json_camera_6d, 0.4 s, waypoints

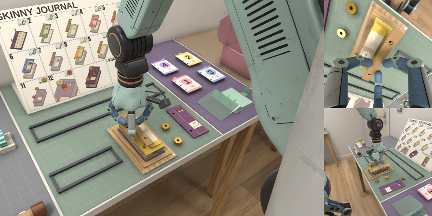R -83 51 739, -7 76 64, -80 35 -50, 25, tips 0 -21 132, 17 10 131, -17 10 131. Base. Camera 582, 7 -77 -64
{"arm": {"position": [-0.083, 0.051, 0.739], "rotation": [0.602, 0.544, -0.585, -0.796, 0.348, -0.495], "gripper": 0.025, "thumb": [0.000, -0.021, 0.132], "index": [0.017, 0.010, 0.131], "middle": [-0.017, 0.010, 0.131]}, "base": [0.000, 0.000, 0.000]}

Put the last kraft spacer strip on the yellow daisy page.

{"arm": {"position": [-0.085, 0.060, 0.744], "rotation": [0.602, 0.544, -0.584, -0.795, 0.346, -0.498], "gripper": 0.010, "thumb": [0.000, -0.018, 0.130], "index": [0.016, 0.008, 0.130], "middle": [-0.016, 0.009, 0.130]}, "base": [0.000, 0.000, 0.000]}
